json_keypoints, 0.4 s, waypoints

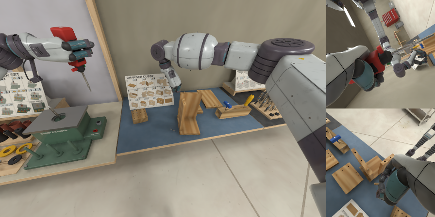R 814 -204 1069, 49 -12 -86, -85 -31 -44, 0, tips 24 45 134, 27 67 136, 9 56 78. L 700 153 1351, 70 -71 -2, 71 70 -11, 0, tips 13 -57 141, 27 -38 131, 8 -44 97. Base. Head -11 41. Camera 202 -16 1443, 74 -14 -66, -19 -98 0
{"right": {"points": [755.2, -189.3, 1173.2, 822.1, -200.5, 1073.8, 805.2, -206.6, 1065.1], "thumb": [24.5, 45.3, 133.6], "index": [27.4, 66.8, 136.3], "middle": [8.5, 56.2, 78.5]}, "left": {"points": [615.5, 238.4, 1354.1, 706.9, 160.0, 1350.1, 692.8, 146.0, 1352.4], "thumb": [13.3, -56.5, 140.6], "index": [27.4, -38.1, 130.9], "middle": [8.0, -44.0, 97.4]}, "base": [0.0, 0.0, 0.000], "head": [-0.192, 0.714]}

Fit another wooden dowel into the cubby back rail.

{"right": {"points": [733.3, -228.5, 1238.5, 796.8, -221.1, 1136.4, 779.0, -219.1, 1127.5], "thumb": [25.6, 54.3, 129.3], "index": [29.4, 57.9, 130.3], "middle": [8.5, 56.3, 78.4]}, "left": {"points": [615.3, 238.0, 1355.6, 706.7, 159.7, 1350.8, 692.6, 145.7, 1353.0], "thumb": [17.4, -74.9, 132.8], "index": [26.8, -34.6, 127.8], "middle": [8.5, -38.5, 92.6]}, "base": [0.0, -0.1, 0.000]}
